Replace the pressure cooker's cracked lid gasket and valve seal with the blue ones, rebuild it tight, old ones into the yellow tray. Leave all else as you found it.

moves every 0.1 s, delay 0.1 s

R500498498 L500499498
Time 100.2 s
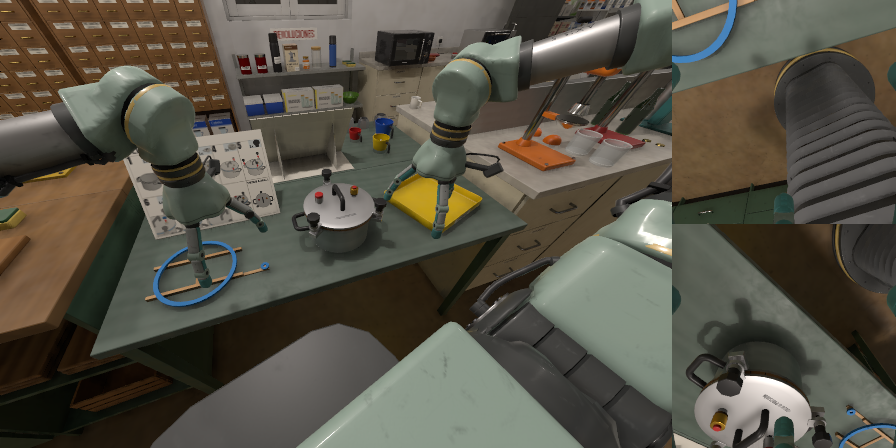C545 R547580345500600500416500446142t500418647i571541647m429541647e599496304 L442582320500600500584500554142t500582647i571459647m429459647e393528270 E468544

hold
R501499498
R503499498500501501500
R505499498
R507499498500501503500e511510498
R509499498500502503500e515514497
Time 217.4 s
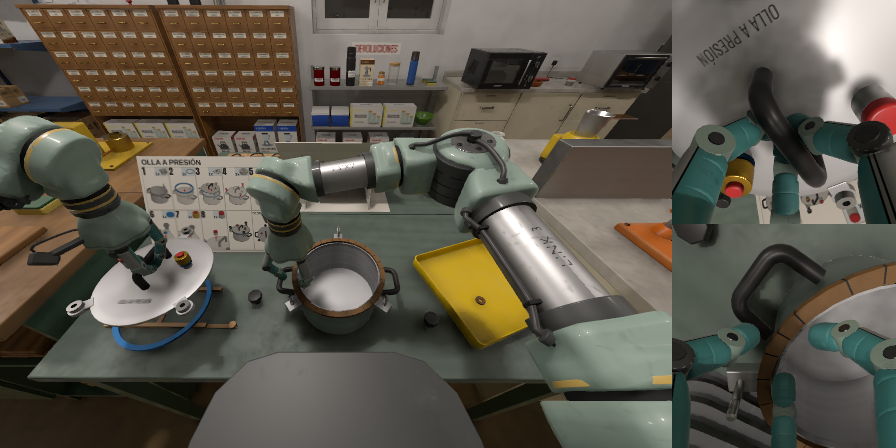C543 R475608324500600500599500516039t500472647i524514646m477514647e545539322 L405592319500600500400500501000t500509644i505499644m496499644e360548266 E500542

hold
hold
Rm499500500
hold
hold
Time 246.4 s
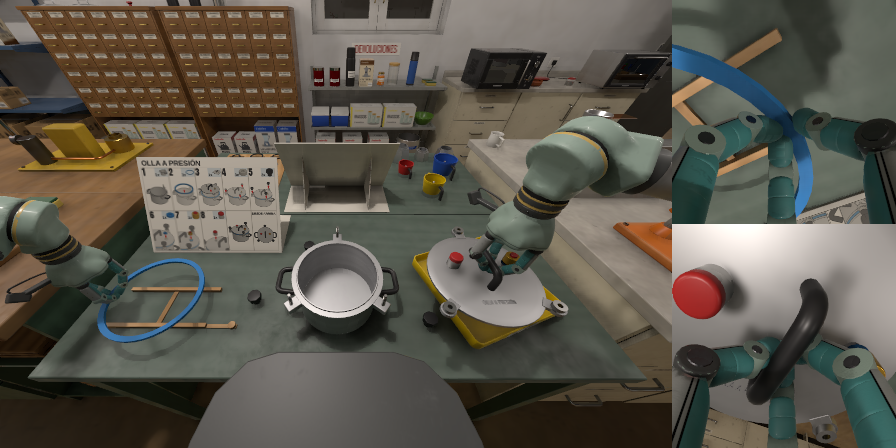C543 R576592319500600500600500499000t500491644i505500644m496501644e632537275 L361623322500600500400500500005t500515646i506494644m495494644e355557251 E500542

L518460499
L530455501
L539457501
L547462502
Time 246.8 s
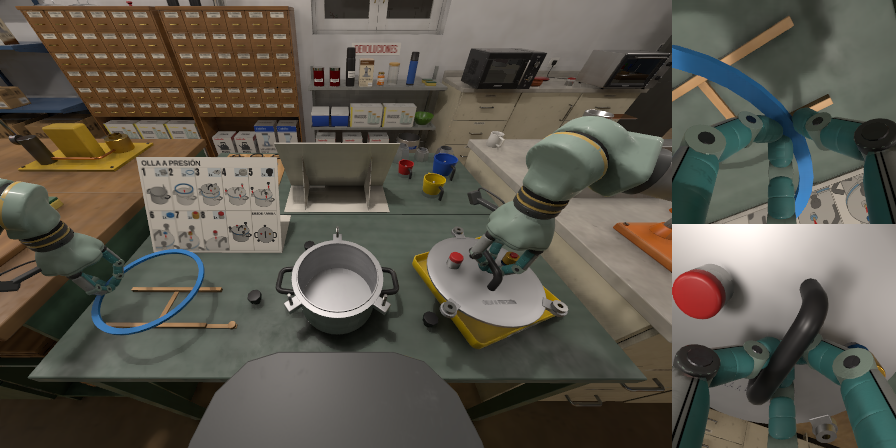C543 R576592319500600500600500499000t500491644i505500644m496501644e632537275 L366612322500600500400500500005t500515646i506494644m495494644e355555252 E500542

Re499498501 L552467502e506491524
L555473503
L557476502
L557480502
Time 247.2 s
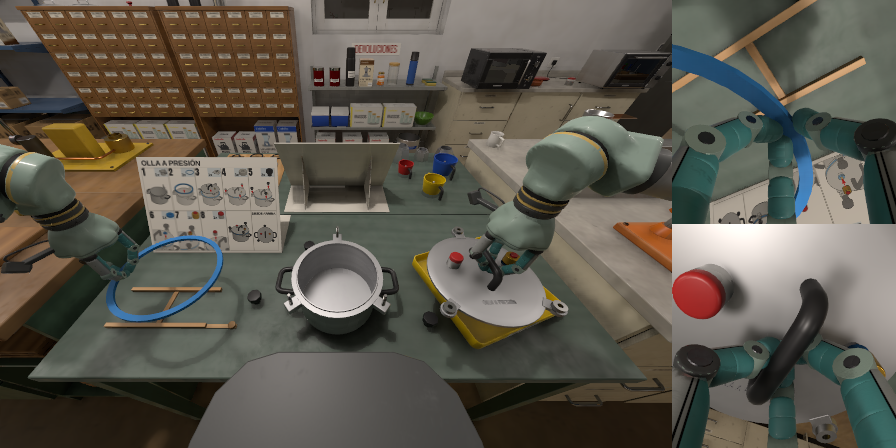C543 R576592319500600500600500499000t500491644i505500644m496501644e631536275 L385600323500600500400500500005t500515646i506494644m495494644e357552260 E500542

Ri462481457 L558482502
L559485503
L559487503
L560489502
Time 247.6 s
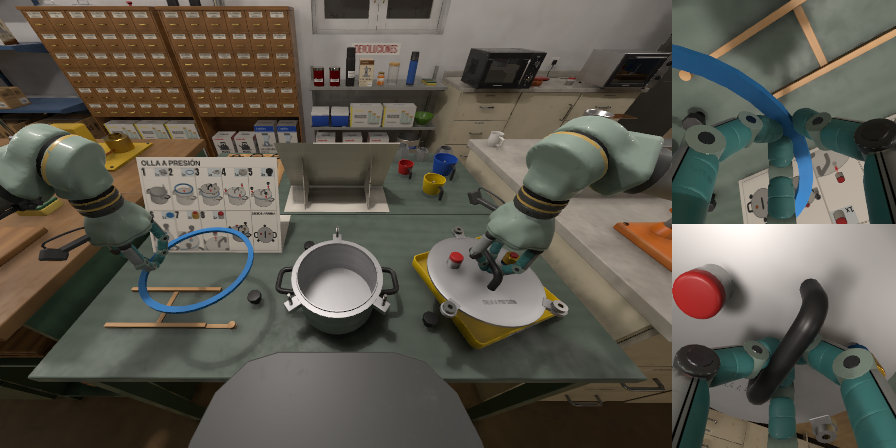C543 R576592319500600500600500499000t500491644i505500644m496501644e631536275 L404594325499600500400499500005t500515646i506494644m495494644e362551272 E500542

L560490502
L560492502
L560493502
L560495502
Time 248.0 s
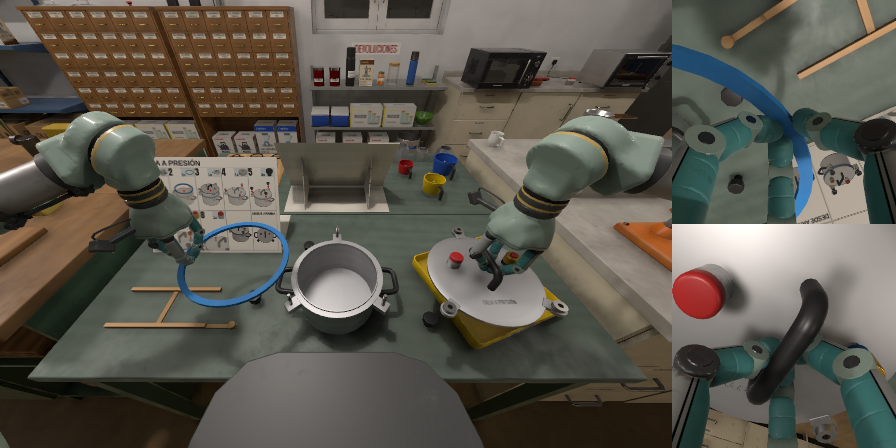C543 R576592318500600500600500499000t500491644i505500644m496501644e631536275 L424592326499600500400499500005t500515646i506494644m495494644e371550287 E500542

L560496503
L560497503
L560498503
L560500502
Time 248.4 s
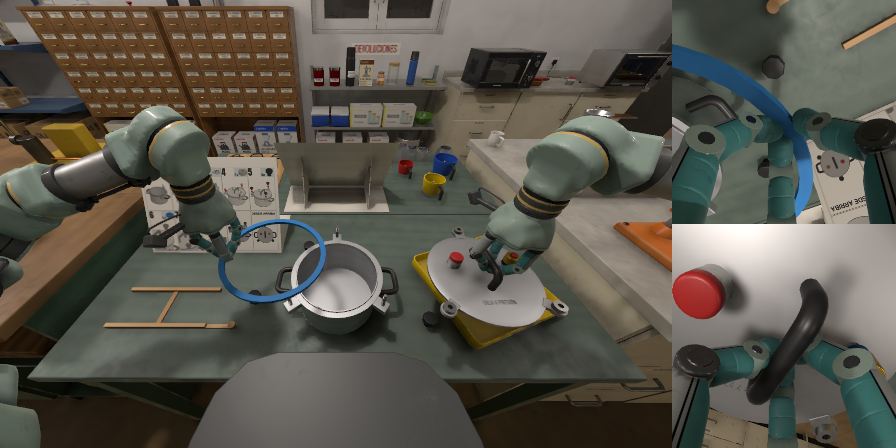C543 R576592318500600500600500499000t500491644i505500644m496501644e631536275 L442591327500600500400500500005t500515646i506494644m495494644e381550298 E500542

L559502502
L557505502
L553508502
L539514501
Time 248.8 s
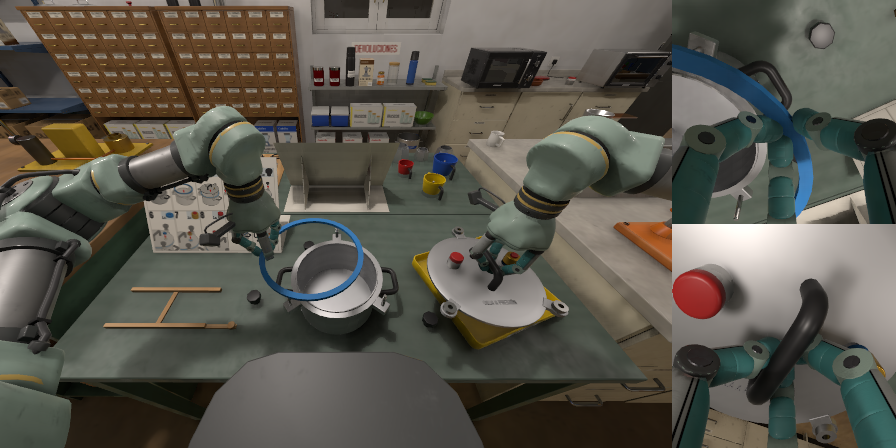C543 R576592318500600500600500499000t500491644i505500644m496501644e631536274 L465592328499600500400499500005t500515646i506494644m495494644e401552313 E500542

L524519500
L510522499
L503520498
L499514498
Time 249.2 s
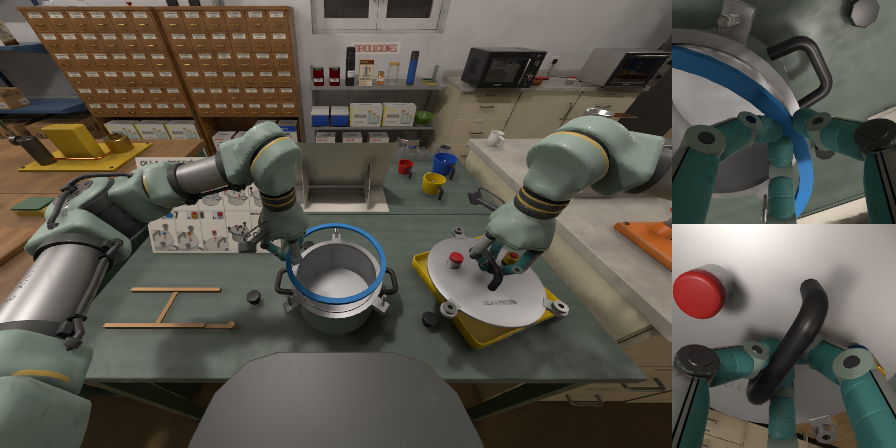C543 R576592318500600500600500499000t500491644i505500644m496501644e631536274 L473598329500600500400500500005t500515646i506494644m495494644e407557315 E500542

hold
hold
hold
hold
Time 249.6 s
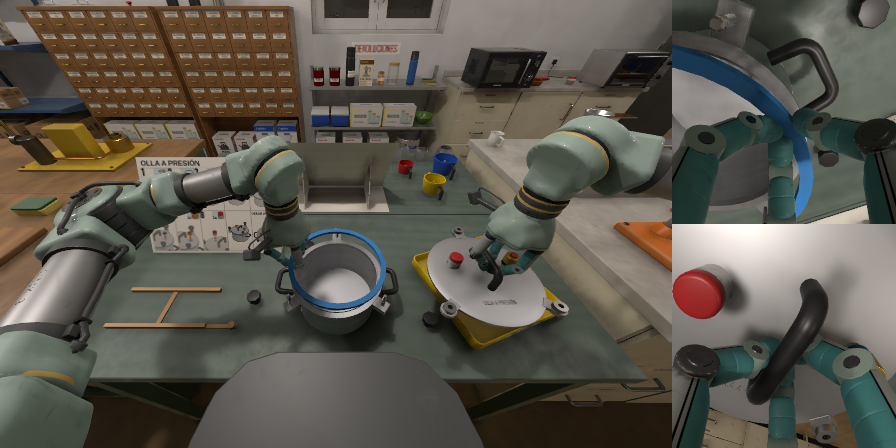C543 R576592318500600500600500499000t500491644i505500644m496501644e631536274 L474601329500600500400500500005t500515646i506494644m495494644e407559315 E500542

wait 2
L498499499
L497499499
hold
L497498498
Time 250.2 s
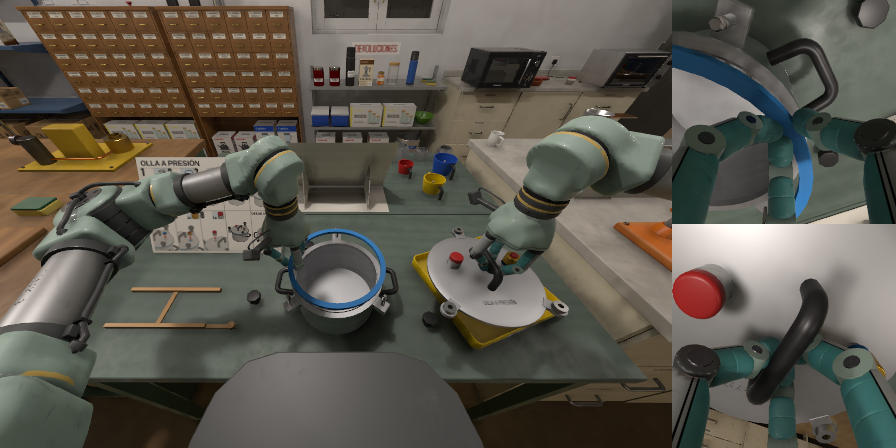C543 R576592318500600500600500499000t500491644i505500644m496501644e631536274 L473602329500600500400500500005t500515646i506494644m495494644e406559315 E500542

hold
hold
hold
L501504499500500500500
L502510499500500501500
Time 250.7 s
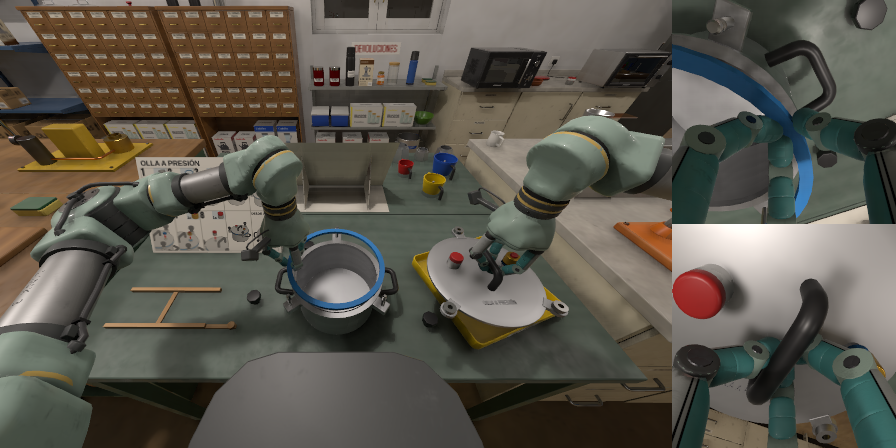C543 R576592318500600500600500499000t500491644i505500644m496501644e631536274 L473601329500600500400500500005t500515646i506494644m495494644e406559315 E500542

L503516498500500502500
L502516498
L501513499500500501500
L500509499
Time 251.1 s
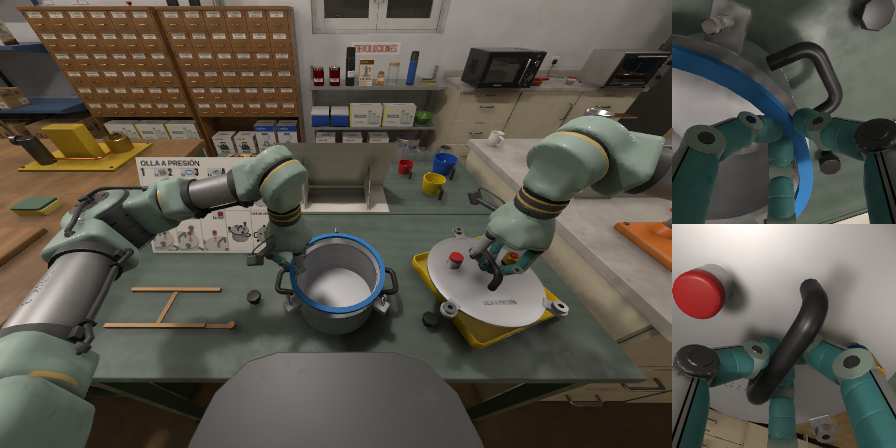C543 R576592318500600500600500499000t500491644i505500644m496501644e631536274 L474606329498600500400498500005t500515646i506494644m495494644e408562315 E500542

L498506499500500499500
L497504498500500498500
L496502498
hold
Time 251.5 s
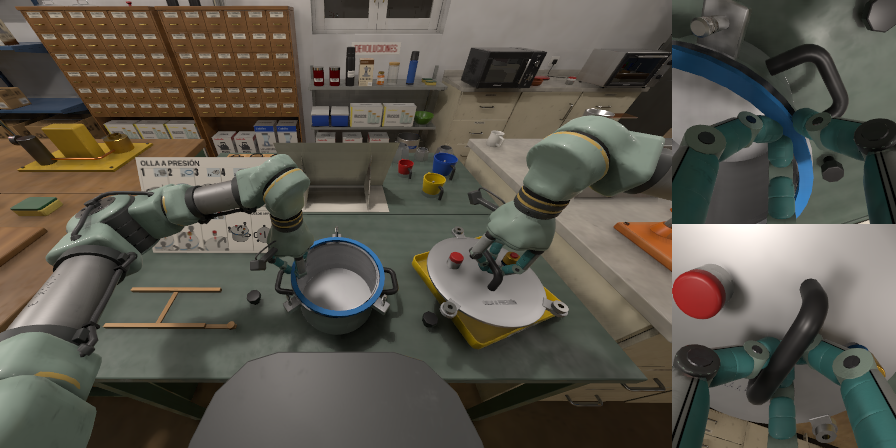C543 R576592318500600500600500499000t500491644i505500644m496501644e631536274 L474609329498600499400498500005t500515646i506494644m495494644e407563315 E500542

L498500499500500499500
hold
hold
L498499499i481513485m519514484
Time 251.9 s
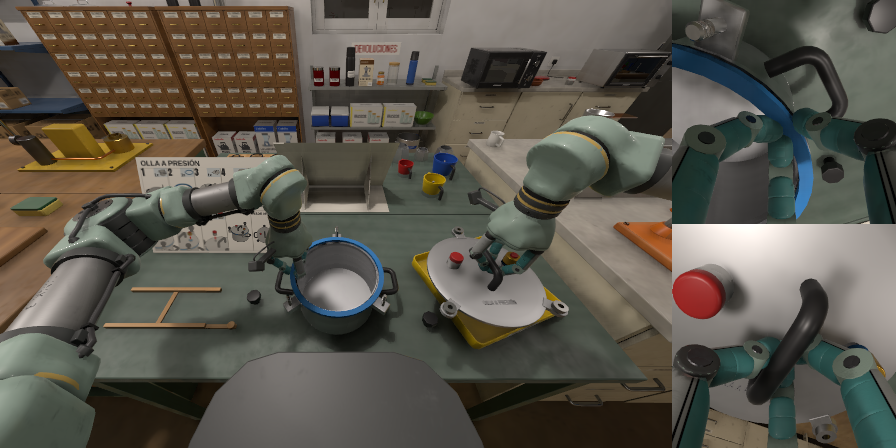C543 R576592318500600500600500499000t500491644i505500644m496501644e631536275 L473609329499600499400499500004t500515646i506494644m495494644e406564314 E500542

Lt500488493i489509491m511509491
L498497499t500502498i505499499m494500499
L499495499t500512501i517493503m482493503
L499491498t500513501i519492503m480492503
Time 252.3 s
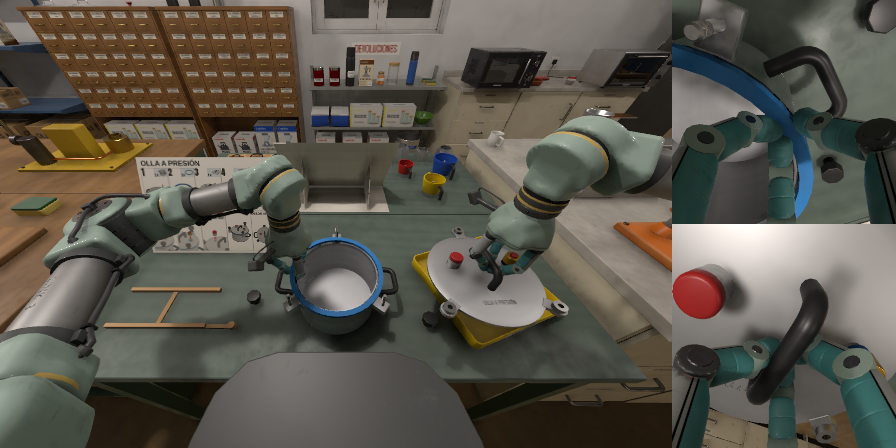C543 R576592318500600500600500499000t500491644i505500644m496501644e631536275 L473609329499600499400499500006t500516645i507494644m494494644e406564314 E500542

L499487498t500512502i519492503m480491503
L499479498t500504501i508496501m492496501
L499473499i502499500m498499500
L499474499
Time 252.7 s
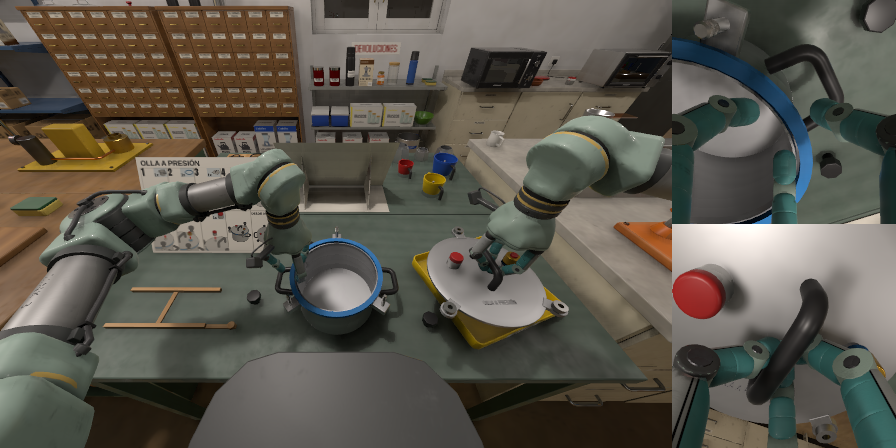C543 R576592318500600500600500499000t500491644i505500644m496501644e631536274 L473605329500600499400500500043t500529647i526486646m474485647e406560315 E500542

L499482499501500499500m502500500
Li499500500m501500500
hold
L498499499500500500500
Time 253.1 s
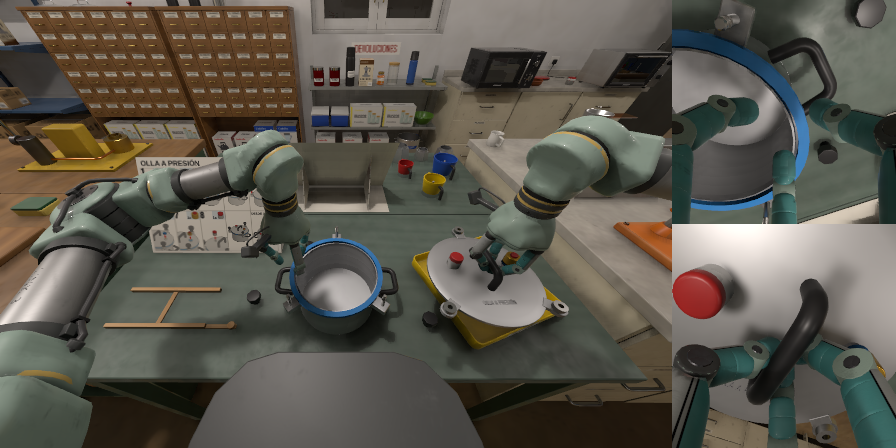C543 R576592318500600500600500499000t500491644i505500644m496501644e631536275 L473599329500600500400500500041t500529647i525486646m476486646e406557315 E500542

Rm538481457
hold
R498495498 L499498499t500503499i503498500m497498500
R493491499 L499494502500501500500
R486488500 L499490508500503500500t500503500
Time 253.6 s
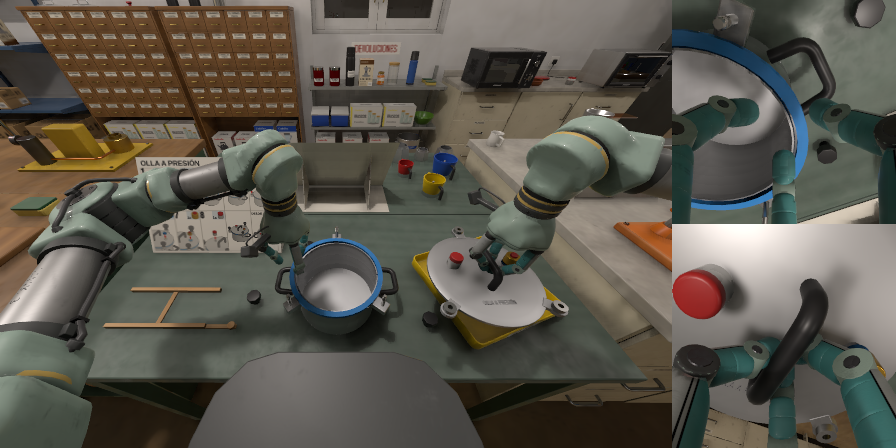C543 R576592318500600500600500499000t500491644i505500644m496501644e631536274 L473599329500600500400500500041t500529647i525486646m475486646e406557315 E500542

R471486503 L500490522500506500500
R457487505 L501494537500510500500
R444490507 L502501551500514500500
R439492508 L502509558501517500500
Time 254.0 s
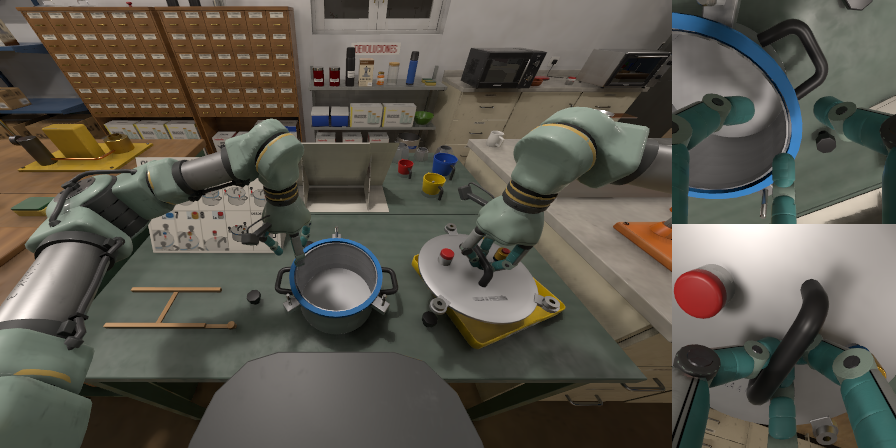C543 R569589319500600500600500499000t500491644i505500644m496501644e627534281 L473597335500600499400500506047t500532647i528484646m473484646e408554316 E500542

R438494508 L503517559501518499500
R438496507 L503524557501519499500
R439497506 L503532552501519499500
R438498506 L502539547501519500500
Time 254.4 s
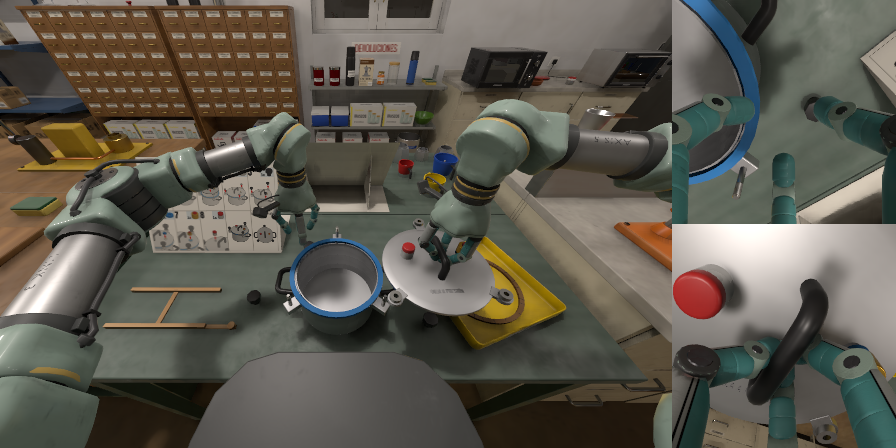C543 R549588322500600500600500499000t500491644i505500644m496501644e614531295 L475602355500600499403501525048t500532647i528484646m473484646e415552318 E500542

R438498507 L501544536501517500500
R438498507 L501545526501515500500
R438499507 L500539514502511500500
R439499507 L500528506502507500500
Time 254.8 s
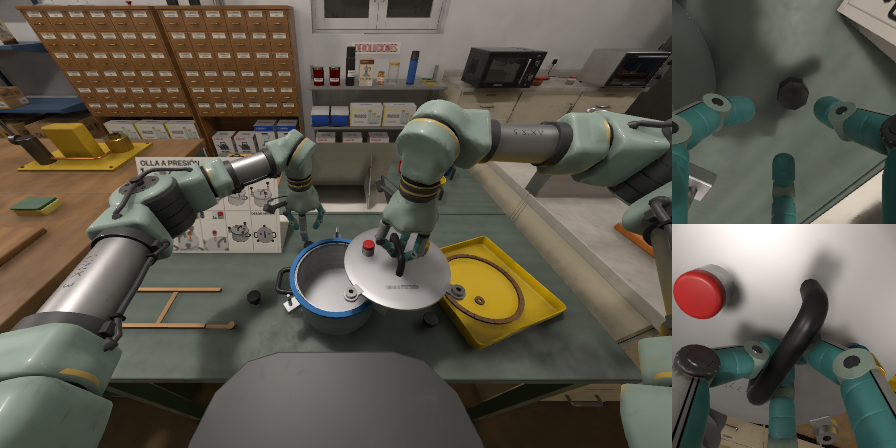C543 R528589325500600500600500499000t500491644i505500644m496501644e596531308 L476616369500600499410501545048t500532647i528484646m473484646e424558320 E500542

R440500507 L500514501
R443499506
R454499505 L500500498
R467499503i462482457 L500499498500500500500
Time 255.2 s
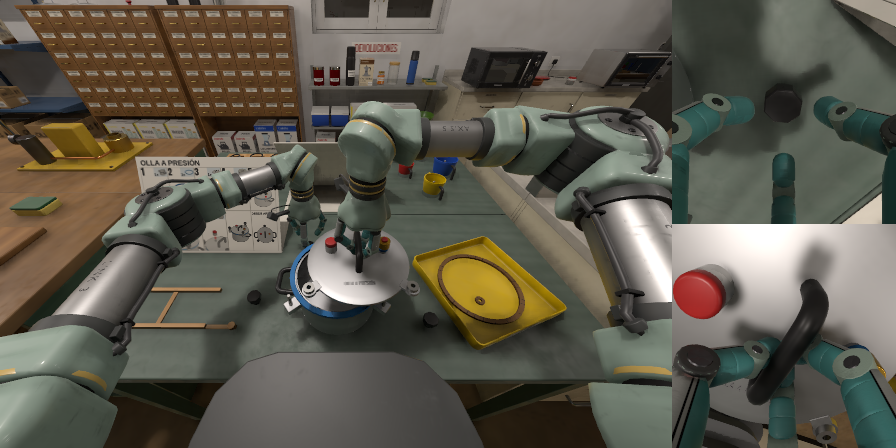C543 R509590328500600499600500499000t500491644i505500644m496501644e577531316 L476623371500600500413500550048t500532647i528484646m473484646e426562320 E500542

R483498501
Rt500529478
hold
hold
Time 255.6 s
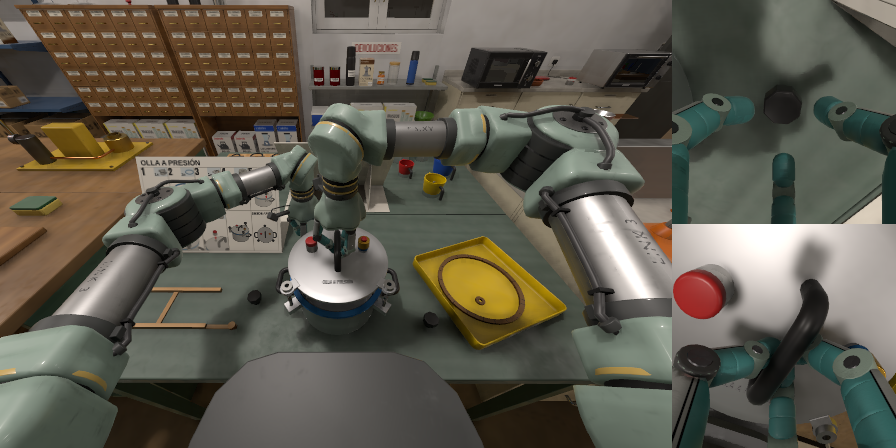C543 R500591329500600500600500499000t500491644i505501644m496501644e569531318 L476623371500600500413500550048t500532647i528484646m473484646e426562320 E500542

hold
hold
hold
L501498498
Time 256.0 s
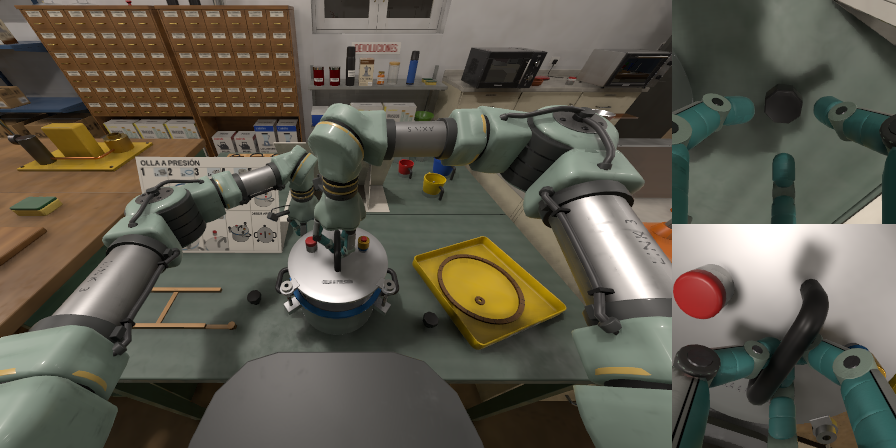C543 R500591329500600500600500499000t500491644i505501644m496501644e569531318 L476623371500600500413500550048t500532647i528484646m473484646e426562320 E500542

hold
hold
L501499499
R500498498501500501500 L501502499
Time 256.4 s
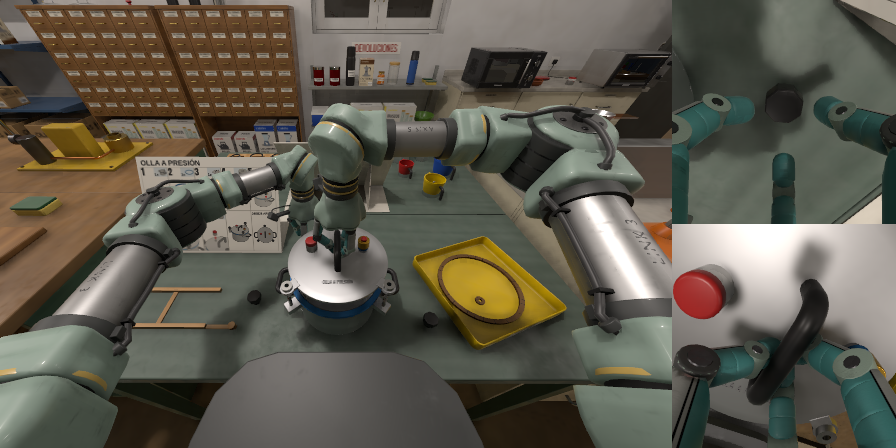C543 R500591329500600500600500499000t500491644i505501644m496501644e569531318 L476623370500600500413500550048t500532647i528484646m473484646e426562320 E500542

R500499498 L501504499
R500501497502500502500 L500506498
R500500498 L500506498
R500500498 L500506498
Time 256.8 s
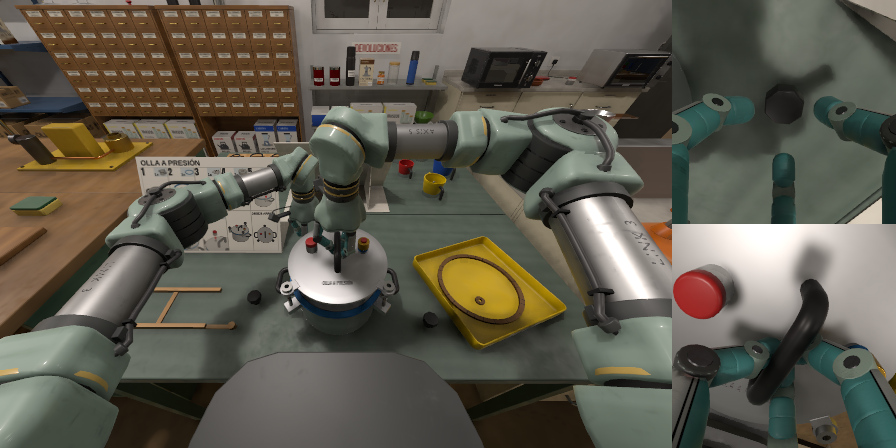C543 R500592329499600501600501499000t500491644i505501644m496501644e570532319 L476625371500600500413500550048t500532647i528484646m473484646e427564320 E500542

R500499498 L500506498
R500499498 L500506498
R500499498 L501506498
R500499498 L501505498
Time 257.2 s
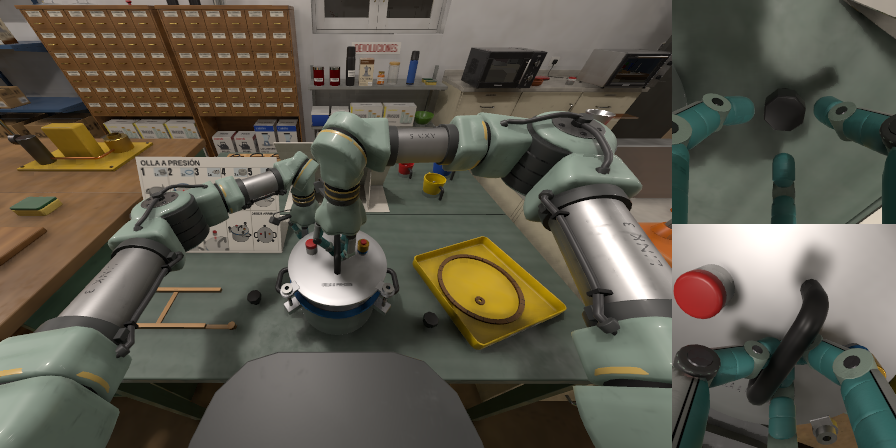C543 R500593329498600502600502499000t500491644i505501644m496501644e570533319 L476628370500600500413500550048t500532647i528484646m473484646e427565320 E500542

R500499497 L501505498
R500499497501500501500 L500506498
R500500498 L500505498
R500501499 L500504499
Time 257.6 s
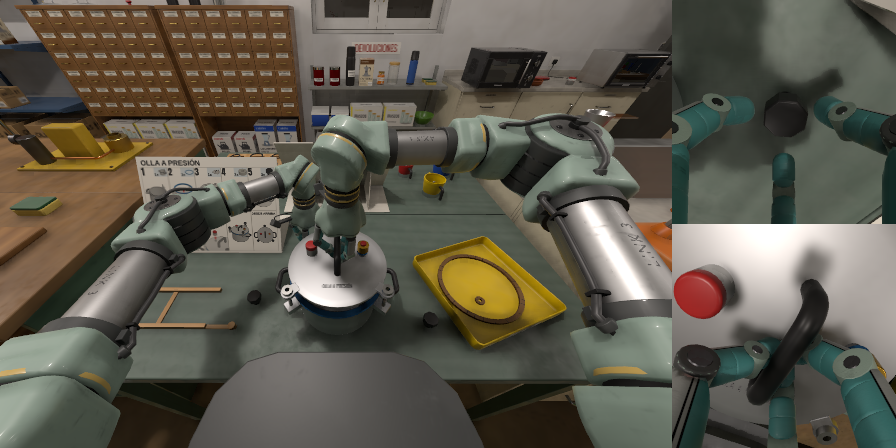C543 R500594328498600502600502499000t500491644i505501644m496501644e571534319 L477630370500600500413500550048t500532647i528484646m473484646e427567320 E500542

R500503499 L500502499
R501503499m538481456 L500502499
R501503498 L500502498
R501503498 L500502498
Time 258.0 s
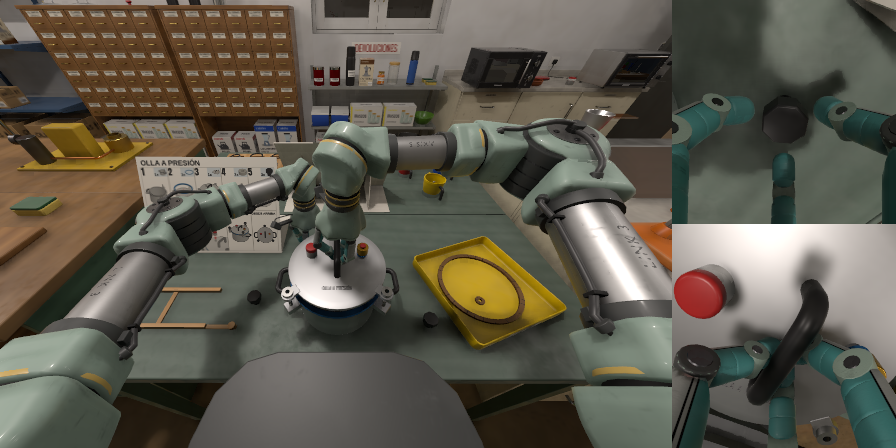C543 R500597328498600502600502499000t500491644i505501644m496501644e571536319 L477632371500600500413500550048t500532647i528484646m473484646e427567320 E500542

R500504498 L500502498
R500504499t500530476i463481458m537480457 L500502498
R500503499
R500503499 L500501498
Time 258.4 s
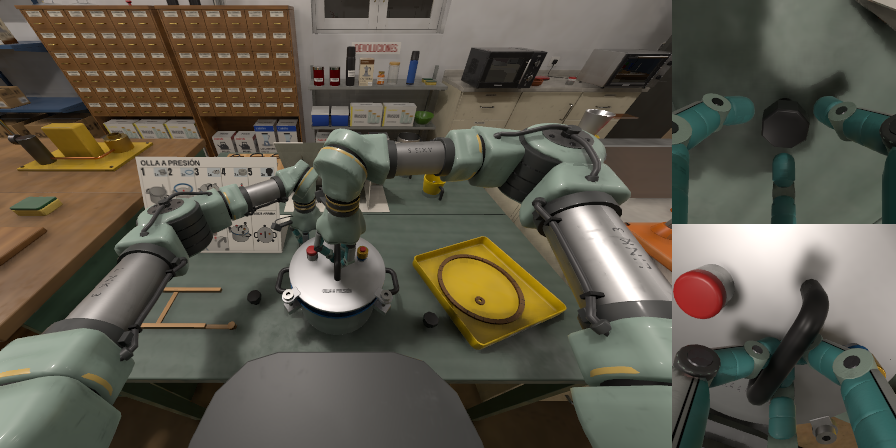C543 R500599328498600502600502499000t500491644i505500644m496501644e571537319 L477633370500600500413500550048t500532647i528484646m473484646e427568320 E500542

R500503498t500530477 L500501499
R500503498
R500503498 L500501499
R500503499
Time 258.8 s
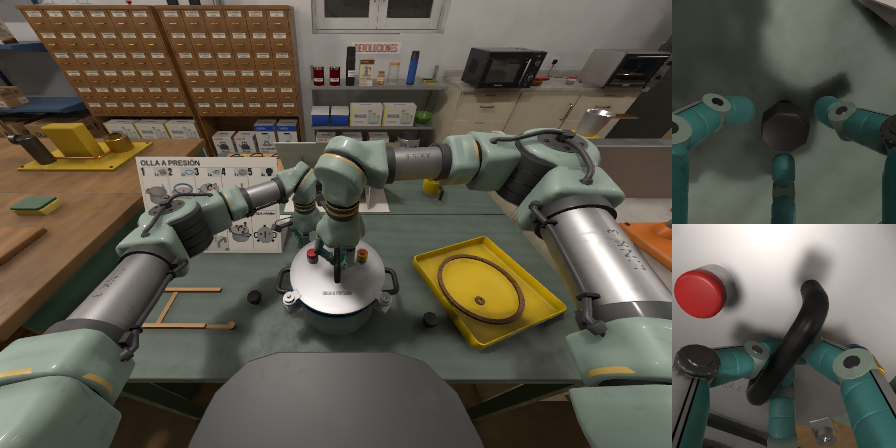C543 R500602328498600502600502499000t500491644i505500644m496501644e571539320 L477634371500600500413500550048t500532647i528484646m473484646e428569320 E500542

R500503498 L501501498
R500501498
R500499498
hold
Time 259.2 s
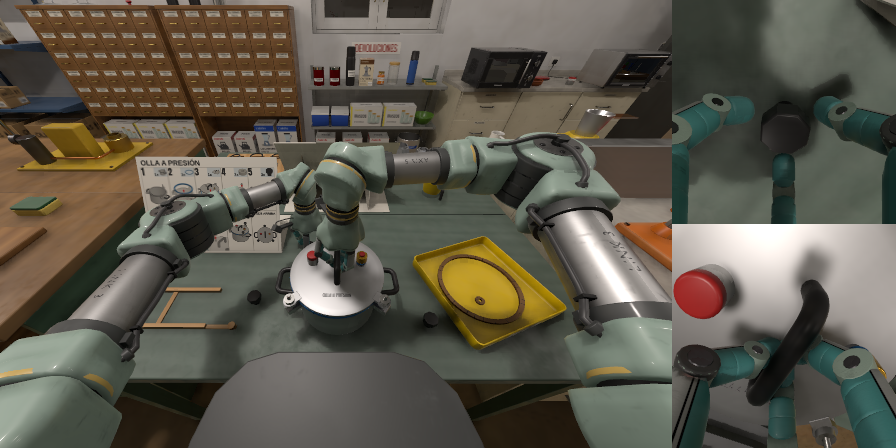C543 R500603328497600502600503499000t500491644i505500644m496501644e571540320 L477634371500600500413500550048t500532647i528484646m473484646e428569320 E500542

hold
L499499498
L498499498
hold
hold
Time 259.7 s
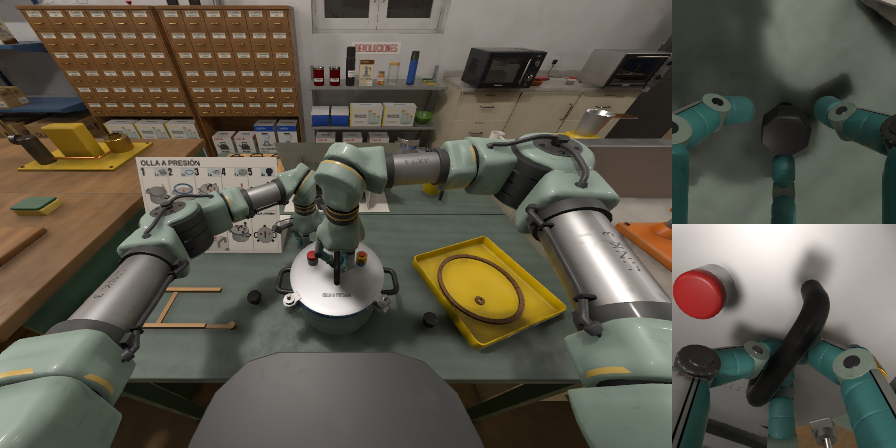C543 R500603328497600502600503499000t500491644i505500644m496500644e571540320 L476635371500600500413500550048t500532647i528484646m473484646e428569320 E500542

hold
R500500499t500529477i463481459m537481458 Lt500495500i497502500m503502500
Rt500518486i473487474m526487474 Lt500492500i493504500m507504500
R500498499t500496498i499502495m500502495 Lt500496499i495503499m505503499
R500495499t500479503i520514502m479514502 Lt500497500i498501500m502501500
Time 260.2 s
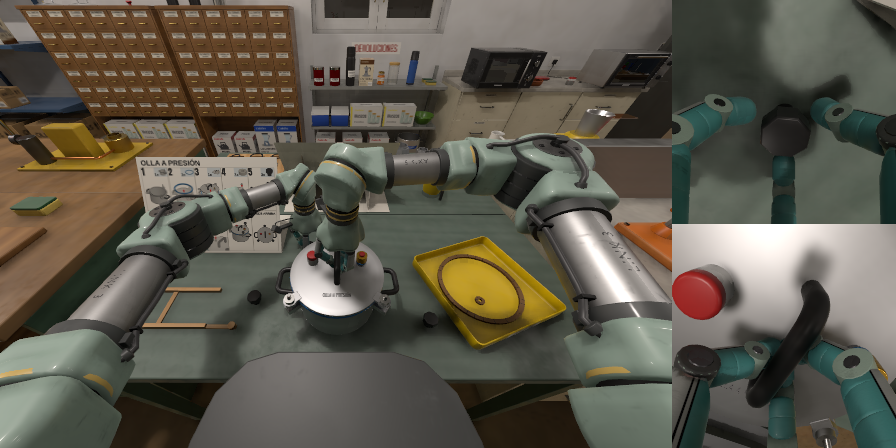C543 R500604328497600502600503499000t500491643i505500644m495501644e571540320 L476635371500600500413500550038t500526647i524486646m476486647e427569320 E500542

R500489499t500478504i524517503m476516503 L500498499t500495500i496502500m504502500
R500483499 Lt500496501
R502477498i511507502m489507502 Lt500496500m504502500
R505472497 Lt500497498i497502498m504503498
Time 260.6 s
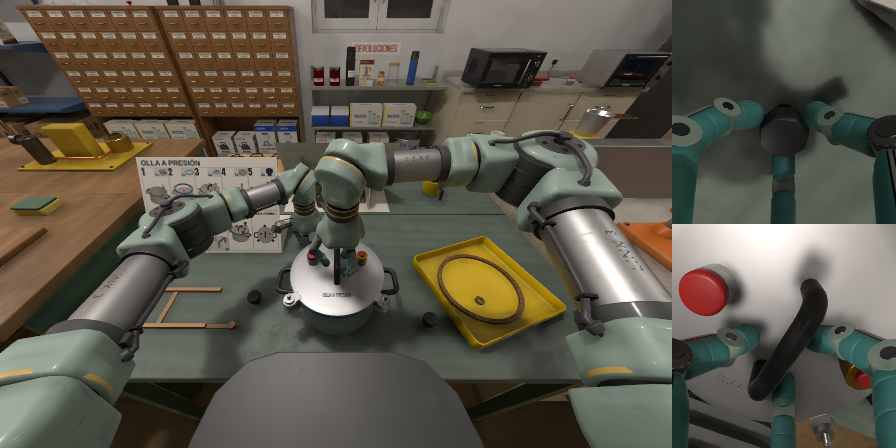C543 R500600329497600502600503499045t500469647i526516646m474515646e571537320 L476634371500600500413500550033t500524647i521488647m479487647e427569320 E500542

R516473494500498499500 L500497498t500492496i491505495m510507495
R530478489500497499500 L500493498t500487494i485509492m516510492
R545485485500496499500i500499500 L500482498m516510492
R556491481499495500500 L502469498500499500500
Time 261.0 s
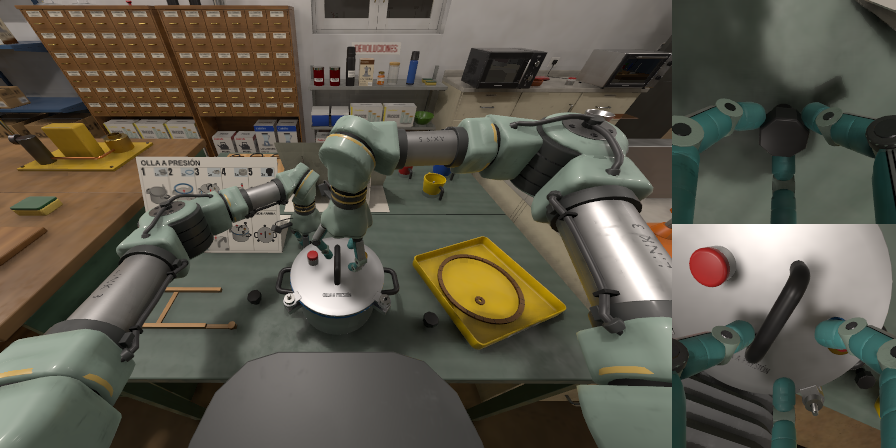C543 R506592327498600502600502501049t500468647i528517647m472516647e579532316 L476634370500600500413500550030t500522646i520489645m480488646e427568320 E500542

R561498479499494499500 L504452497500496500500
R563504478499493499500 L507440496500489500500
R562511479499492499500 L512433494500471500500e509469504
R560516480499492499500 L517433491500454500500e514471504
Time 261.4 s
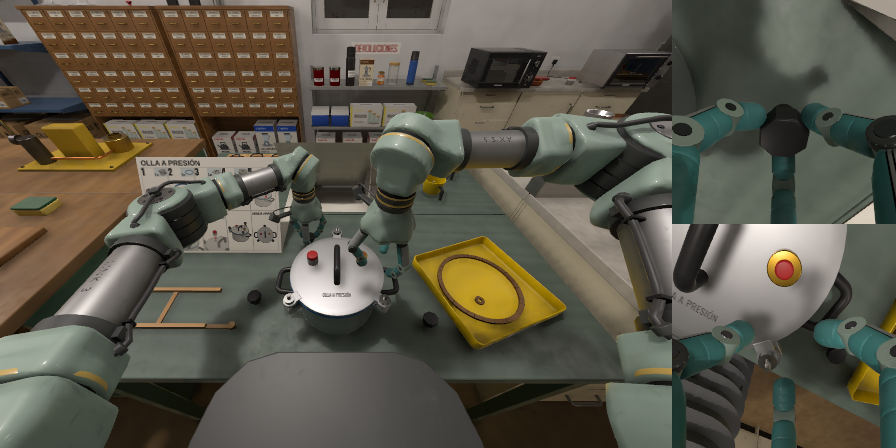C543 R523592321498600502600502507048t500468647i528516647m472516647e593532310 L477621370500600500411500546030t500522646i520489645m480488646e426561321 E500542

R557523481499493499500 L524438488500440500500
R554530482499493499500 L528444485500436500500
R548538483499493499500 L535451482500435500500
R541545485500493499500 L538458480500438500500
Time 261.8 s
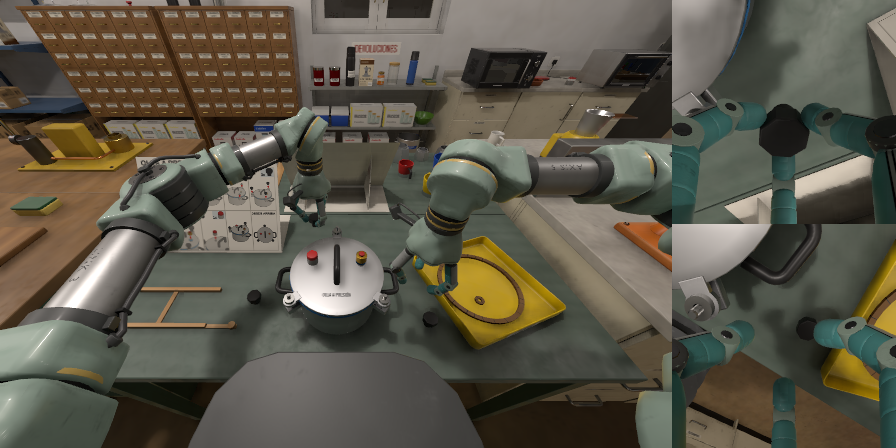C543 R543599315499600501599501516048t500468647i528516647m472516647e612536299 L484600367500600500401500489030t500522646i520489645m480488646e431552322 E500542

R530550489500494499500 L537474481500447500500
R520550492500495499500 L530491484500460500500
R511541496500496499500 L518507490500475500500
R504529497 L508514495
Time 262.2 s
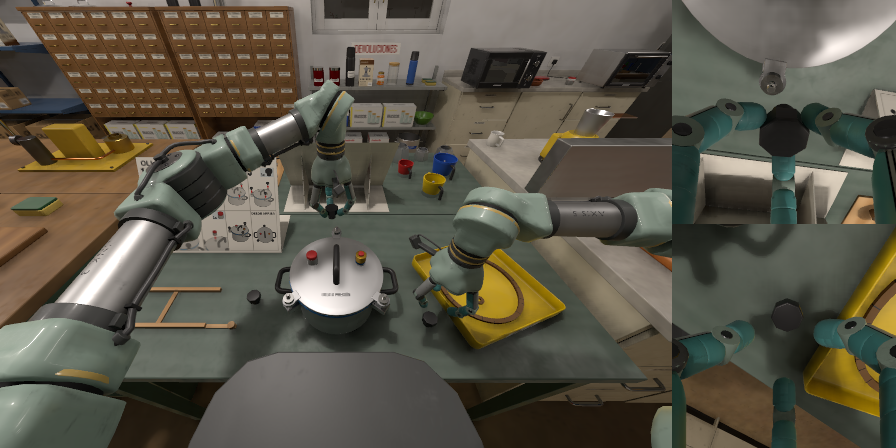C543 R554615311499600500597501523048t500468647i528516647m472516647e621546291 L496590362500600500427500432030t500522646i520489645m480488646e439548323 E500542

R500515499 L501511498500495499500
L499506498
hold
hold
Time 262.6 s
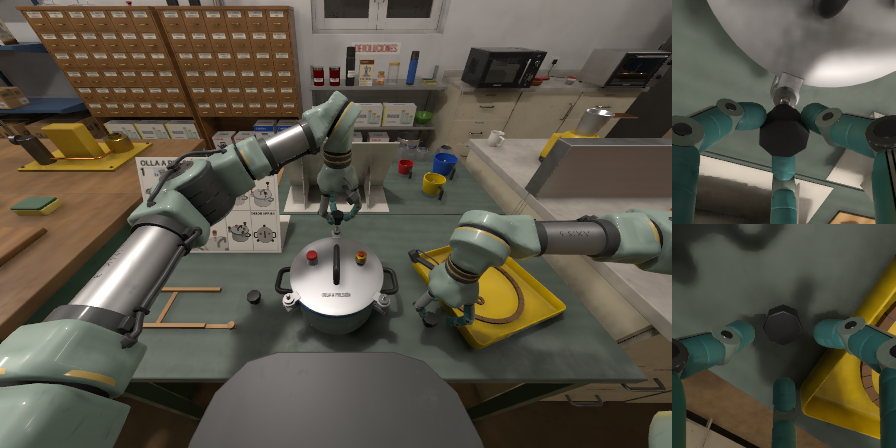C543 R556623311500600500597500525048t500468647i528516647m472516647e622550291 L499594360500600500435500424030t500522646i520489645m480488646e441552323 E500542

hold
Li486507494m515510492
hold
R498498499
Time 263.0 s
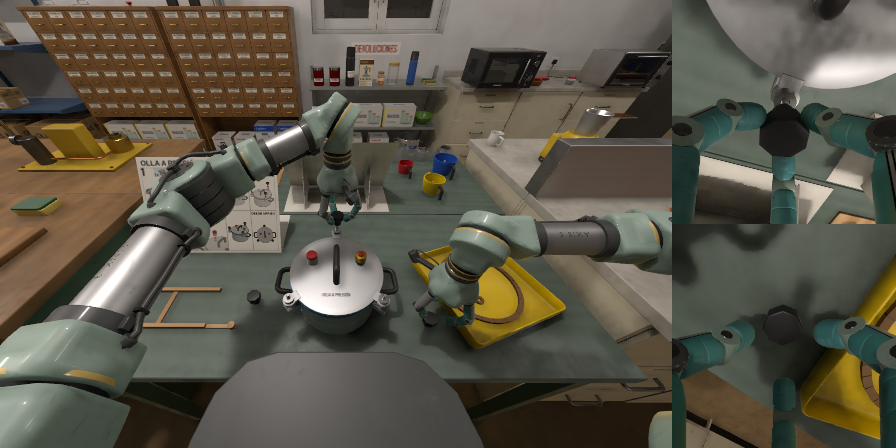C543 R556623311500600500597500525048t500468647i528516647m472516647e622550291 L499594360500600500435500424030t500522646i520489645m480488646e441552323 E500542

R497498499 L498499499
hold
hold
hold
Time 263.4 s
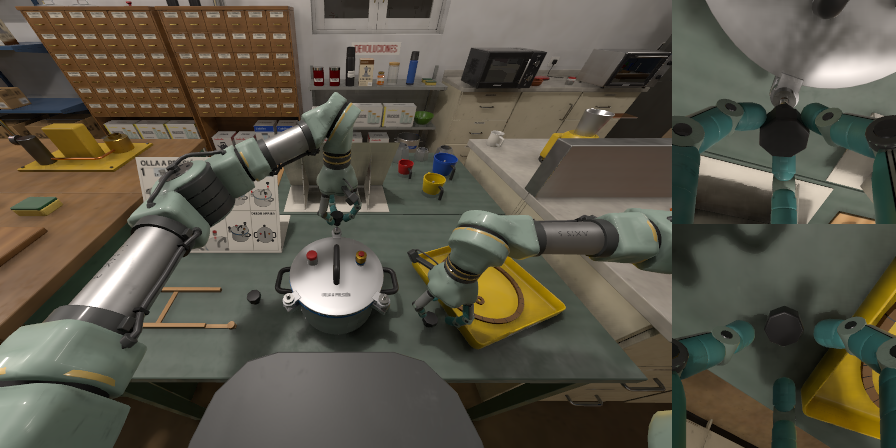C543 R555623311500600500597500525048t500468647i528516647m472516647e621550291 L499594360500600500435500424030t500522646i520489645m480488646e441552323 E500542

hold
R500506499 L499501499
R500514499 L499505498
R500523499 L499507498
R499527499 L499508498
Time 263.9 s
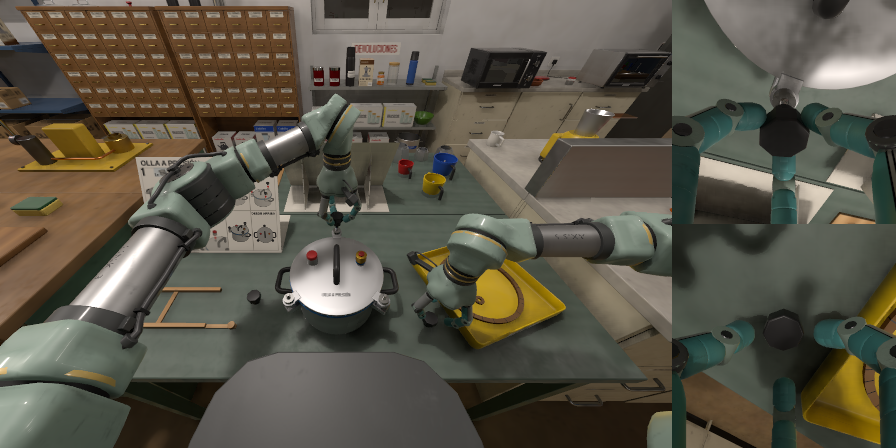C543 R556627311500600500597500525048t500468647i528516647m472516647e621553291 L499596360500600500435500424030t500522646i520489645m480488646e441553323 E500542

R499524499500499500500 L498508499
R499518499 L498508499
L498507499
L499505498
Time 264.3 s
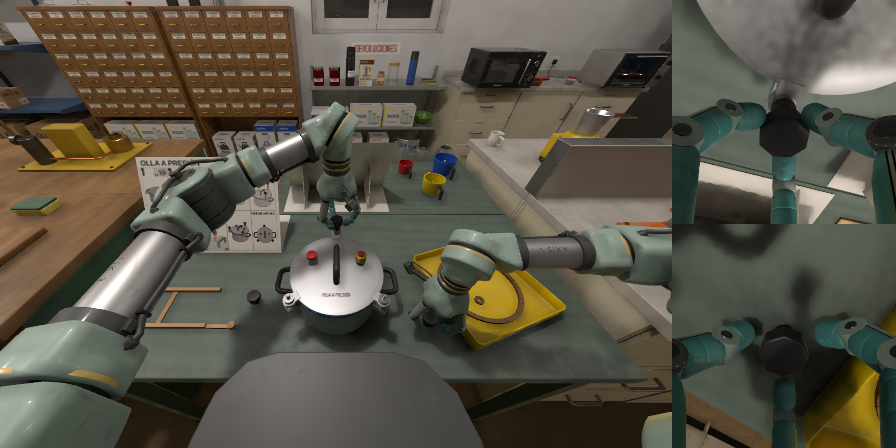C543 R556634311500600500597500526048t500468647i528516647m472516647e621557292 L498599360500600500435500424030t500522646i520489645m480488646e440555323 E500542

hold
Lt500490495i489506495m513509493
R499499499 Lt500489495i488506495
Li487507494m514510492
Lt500488495i486507494m515510492
Rt500505500i496498500m504498500
Rt500510500i490495500m510494500
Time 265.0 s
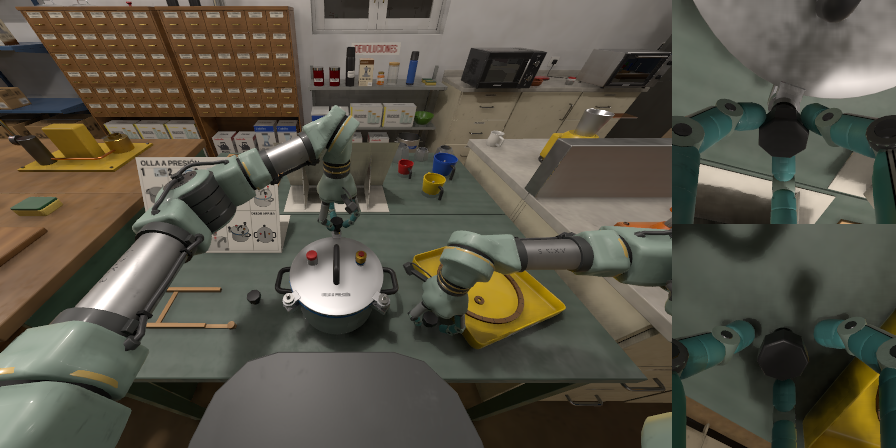C543 R556634311500600500597500526048t500468647i528516647m472516647e621557292 L498600360500600500435500424030t500522646i520488646m480488646e440556323 E500542

Rt500504499i495498499m505497499
Rt500503500i498499500m502499500
Rt500501500i499499500m502499500
Rt500506499i494496498m507496498
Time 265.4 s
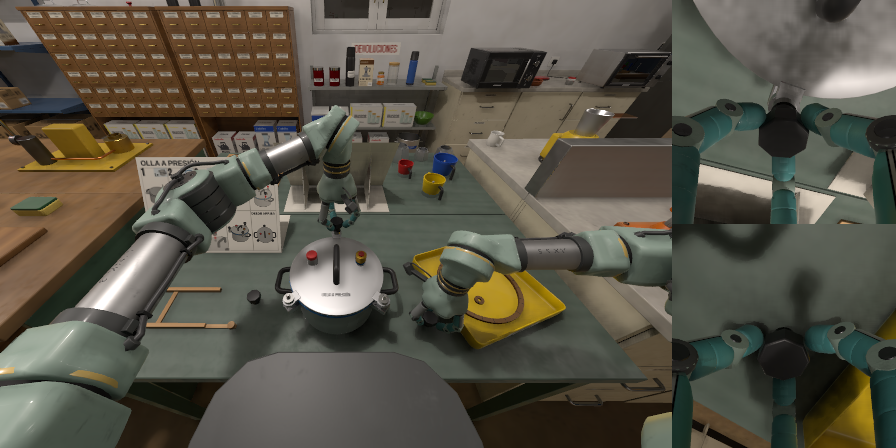C543 R556634311500600500597500526035t500475646i522513646m478513646e621557292 L498600360500600500435500424029t500522646i520488646m480488646e440556323 E500542

Rt500510497i489493496m512493496
Ri489494495m511493495
Rt500509496i489494495m511493494
R499496499
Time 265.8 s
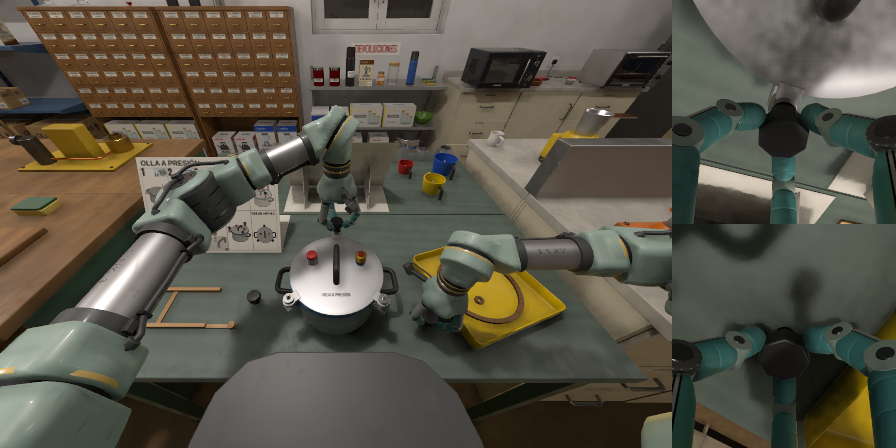C543 R556634311500600500597500526030t500477647i520511646m480512646e621557292 L498599360500600500435500424029t500522646i520488646m480488646e440556323 E500542

R499493499500499500500t500509496m511493495
R499482499500492500500i489494495
R498471499500482500500m512493495
R495456499500465500500t500510496i488493495
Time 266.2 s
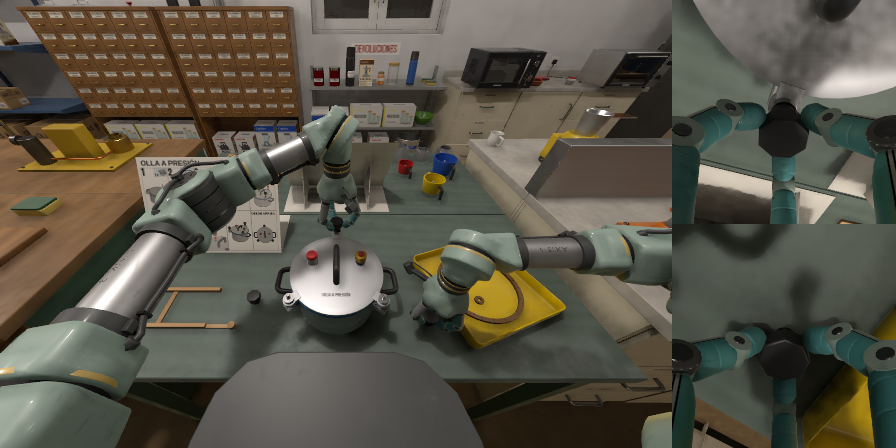C543 R556631311500600500595500530030t500477646i520511646m480512646e621554292 L498599360500600500435500424029t500522646i520488646m480488646e440556323 E500542

R490446498500451500500m512492494
R485441498500440499500t500511496i487492494m513492494
R481442498500436499500t500512495i486492493m515491493
R476447498500434499500
